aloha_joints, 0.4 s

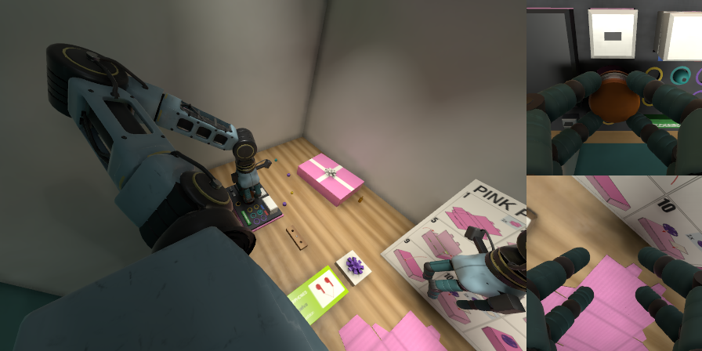R joints 82 24 -82 92 -97 94 -64, 478 -55 117, 0 0 -100, 65 -76 0, 36, tips 19 -26 131, 19 26 131, -19 26 131, -19 -26 131. L joints 39 123 -70 135 91 -54 106, 246 437 56, 0 -1 -100, -2 -100 0, 18, tips 20 17 130, 19 -18 130, -19 -17 130, -19 18 130. Torso joints 642. Base. Head 60 46. Camera 93 71 563, 35 60 -72, 86 -51 0
[0.673, 2.147, -1.221, 2.358, 1.592, -0.938, 1.846, 0.16, 0.020, 0.017, 0.130, 0.019, -0.018, 0.130, -0.019, -0.017, 0.130, -0.019, 0.018, 0.130, 1.430, 0.425, -1.437, 1.599, -1.699, 1.648, -1.111, 0.33, 0.019, -0.026, 0.131, 0.019, 0.026, 0.131, -0.019, 0.026, 0.131, -0.019, -0.026, 0.131, 0.642, 0.000, 0.000, 0.000, 1.041, 0.804]

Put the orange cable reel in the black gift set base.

[0.659, 2.133, -1.231, 2.351, 1.569, -0.928, 1.866, 0.03, 0.019, 0.009, 0.128, 0.019, -0.003, 0.125, -0.019, -0.005, 0.126, -0.019, 0.004, 0.125, 1.430, 0.426, -1.437, 1.601, -1.700, 1.648, -1.111, 0.32, 0.019, -0.026, 0.131, 0.019, 0.026, 0.131, -0.019, 0.026, 0.131, -0.019, -0.026, 0.131, 0.642, 0.000, 0.000, 0.000, 1.038, 0.804]
